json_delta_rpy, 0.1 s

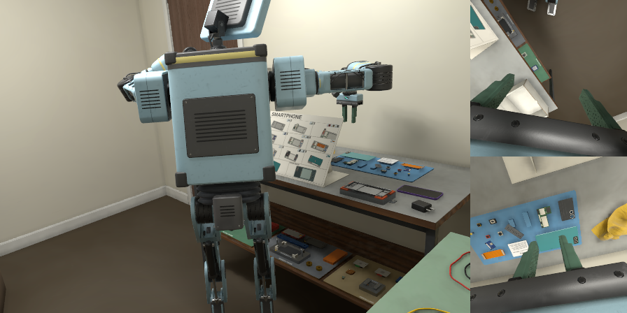R 369 -550 217, 1 1 -100, 74 68 1, 35. L 400 163 364, 0 0 -100, 0 100 0, 110. Base. Camera -1405 -126 613, 96 7 -29, 4 -100 -9

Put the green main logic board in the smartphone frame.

{"right": {"position": {"x": -2.6, "y": -5.4, "z": -22.0}}}
